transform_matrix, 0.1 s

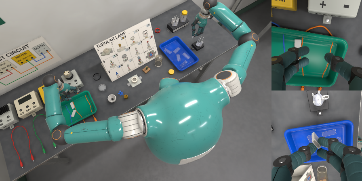R 483 -392 191, 3 7 -100, -100 -7 -3, 0, tips 0 -8 146, 12 10 147, -12 7 146. L 401 537 103, 1 -9 -100, 25 -96 9, 28, tips 0 23 146, 12 -22 147, -12 -22 147. Base. Camera -126 239 1074, 38 -10 -92, -36 -93 -5
right matrix: 0.067 -0.997 0.025 0.483 -0.995 -0.065 0.072 -0.392 -0.070 -0.030 -0.997 0.191; gripper: 0.000; thumb: 0.000 -0.008 0.146; index: 0.012 0.010 0.147; middle: -0.012 0.007 0.146
left matrix: 0.968 0.249 0.012 0.401 0.249 -0.964 -0.088 0.537 -0.010 0.089 -0.996 0.103; gripper: 0.028; thumb: 0.000 0.023 0.146; index: 0.012 -0.022 0.147; middle: -0.012 -0.022 0.147
base: 0.000 0.000 0.000

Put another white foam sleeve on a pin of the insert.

right matrix: -0.013 -1.000 -0.018 0.477 -1.000 0.013 0.002 -0.437 -0.002 0.018 -1.000 0.181; thumb: 0.000 -0.005 0.144; index: 0.012 0.006 0.145; middle: -0.012 0.008 0.146
left matrix: 0.987 0.159 0.000 0.385 0.159 -0.987 -0.009 0.568 -0.001 0.009 -1.000 0.077; index: 0.012 -0.021 0.147; middle: -0.012 -0.021 0.146
